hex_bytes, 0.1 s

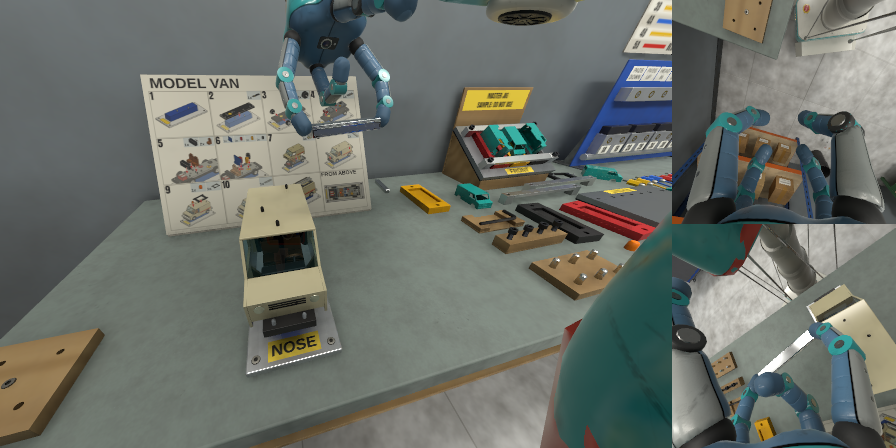R 9 27 250, 24 82 -51, -36 57 74, 67, tips 0 -98 105, 44 0 128, 0 -17 79, -43 0 125. L -392 11 -60, -1 100 0, 98 1 -19, 44, tips 0 29 123, 29 0 123, 0 -28 123, -29 0 123. Base. Head -41 32. Camera 250, 0 53 85, 100 0 0

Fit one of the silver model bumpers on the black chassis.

89491877180483B85477A800800800800800800800800800800800800800800800800800800A6B800800800800800800800800800800800800800800800800800
